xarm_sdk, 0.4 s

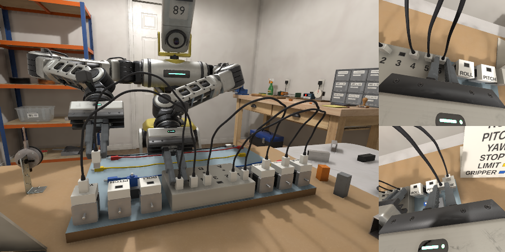R 585 -252 139, 76 6 -64, 7 -100 -1, 15. L 617 -89 80, 77 5 -64, 7 -100 0, 15. Base. Camera 1002 -168 285, -94 25 -22, 25 97 3
right.set_servo_cartesian([585.5, -252.4, 139.3, -179.5, -50.0, 3.6])
right.set_gripper_position(114)
left.set_servo_cartesian([616.7, -89.4, 80.2, 179.6, -50.5, 4.4])
left.set_gripper_position(114)
base.move(0.0, 0.0, 0.0)

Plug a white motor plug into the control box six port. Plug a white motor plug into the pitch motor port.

right.set_servo_cartesian([585.7, -252.5, 139.9, -179.5, -50.0, 3.6])
right.set_gripper_position(0)
left.set_servo_cartesian([616.9, -88.6, 82.6, 179.7, -50.4, 4.3])
left.set_gripper_position(230)
